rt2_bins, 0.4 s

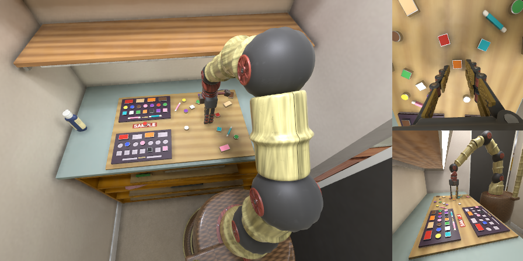R 560 -39 55, 1 1 -100, -100 9 -1, 38. Camera 45 171 777, 52 -15 -84, -28 -96 0

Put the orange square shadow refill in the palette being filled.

0 127 125 127 128 128 128 182
